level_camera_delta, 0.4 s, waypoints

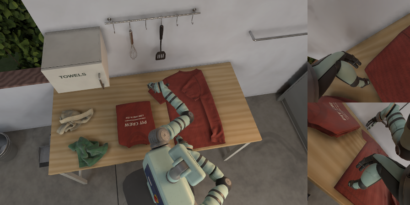R 175 1473 443, 0 100 0, -16 0 99, 42, tips 13 12 105, 18 66 105, 3 67 105. L -5 1464 881, 0 100 0, 65 0 -76, 44, tips 12 -11 105, 18 -68 105, 3 -68 105. Base. Camera 2335, 0 89 46, 100 0 0

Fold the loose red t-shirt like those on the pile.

R499546499500500500501t500500500i500500500m500499500 L500556503500500500501t500500500i500500500m500500500 B500500500
